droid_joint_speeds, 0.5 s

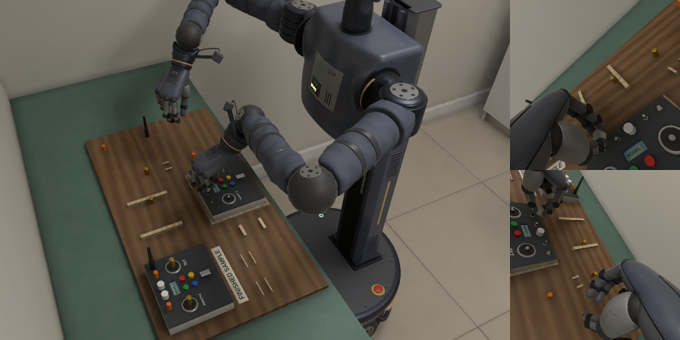R joints 97 72 -98 129 76 -53 25, 454 -217 137, 0 0 -100, 81 59 0, 19, tips 15 30 124, 24 63 125, 7 64 125, -10 40 66, -22 39 59. L joints 91 27 -102 123 45 -84 98, 470 26 88, 5 0 -100, -100 8 -5, 6, tips 15 -35 124, 24 -56 126, 7 -56 125, -10 -43 56, -22 -42 51. Torso joints 633. Base. Camera 764 894 1018, -32 -64 -69, -90 44 1

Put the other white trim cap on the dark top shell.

[0.00, 0.01, 0.00, -0.01, 0.02, 0.00, -0.02, 0.81, 0.000, 0.000, 0.000, 0.000, 0.000, 0.000, 0.000, 0.000, 0.000, 0.000, 0.000, 0.000, 0.000, 0.000, 0.000, -0.02, -0.12, 0.00, -0.05, 0.00, -0.10, 0.14, 1.00, 0.000, 0.000, 0.000, 0.000, 0.000, 0.000, 0.000, 0.000, 0.000, 0.000, 0.000, 0.000, 0.000, 0.000, 0.000, -0.003, 0.000, 0.000, 0.000]
